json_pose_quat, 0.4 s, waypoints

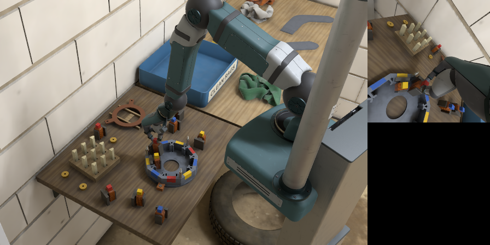R 520 115 112, -14 -12 -98, 93 33 -17, 4, tips 16 33 124, 16 58 125, 6 46 63. Base. Camera -327 785 1214, 53 -50 -68, -66 -75 5
{"arm": {"position": [0.520, 0.115, 0.112], "rotation": [0.023, -0.574, -0.814, 0.088], "gripper": 0.004, "thumb": [0.016, 0.033, 0.124], "index": [0.016, 0.058, 0.125], "middle": [0.006, 0.046, 0.063]}, "base": [0.000, 0.000, 0.000]}

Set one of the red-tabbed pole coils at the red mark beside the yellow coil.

{"arm": {"position": [0.515, 0.114, 0.109], "rotation": [0.012, -0.575, -0.815, 0.073], "gripper": 0.000, "thumb": [0.017, 0.045, 0.120], "index": [0.018, 0.046, 0.121]}, "base": [0.000, 0.000, -0.001]}
